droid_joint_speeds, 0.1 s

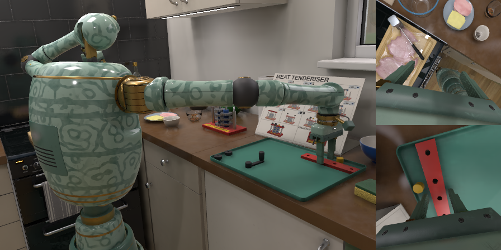R joints 100 66 -111 36 -104 96 -134, 445 -693 24, 0 0 -100, -95 30 0, 48. L joints 166 77 -116 131 159 -127 99, 336 330 284, 29 0 -96, 0 -100 0, 110. Torso joints 318. Base. Camera -596 -968 446, 74 61 -27, 62 -78 -6

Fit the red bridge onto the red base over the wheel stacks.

[-0.04, 0.02, 0.01, 0.02, 0.02, -0.04, 0.02, 0.57, 0.01, 0.00, 0.00, 0.01, 0.01, 0.00, 0.01, 0.00, 0.000, 0.000, 0.000, 0.00]
